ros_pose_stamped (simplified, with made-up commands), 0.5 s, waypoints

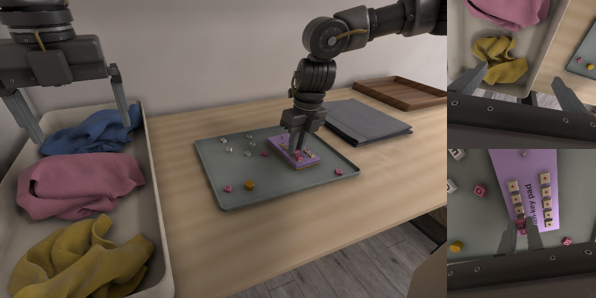R 398 -489 57, 0 0 -100, -38 -92 0, 17. L 550 -35 252, 0 0 -100, -36 -93 0, 110. Camera 192 21 423, 56 -58 -59, -71 -70 1
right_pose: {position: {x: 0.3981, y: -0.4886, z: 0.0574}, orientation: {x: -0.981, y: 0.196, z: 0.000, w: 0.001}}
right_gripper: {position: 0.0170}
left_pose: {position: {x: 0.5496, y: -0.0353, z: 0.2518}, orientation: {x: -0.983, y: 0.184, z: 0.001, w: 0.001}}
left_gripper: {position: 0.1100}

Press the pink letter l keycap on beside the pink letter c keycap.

right_pose: {position: {x: 0.3984, y: -0.4881, z: 0.0392}, orientation: {x: -0.981, y: 0.196, z: -0.001, w: 0.001}}
right_gripper: {position: 0.0002}
left_pose: {position: {x: 0.5498, y: -0.0354, z: 0.2517}, orientation: {x: -0.983, y: 0.183, z: 0.001, w: 0.001}}
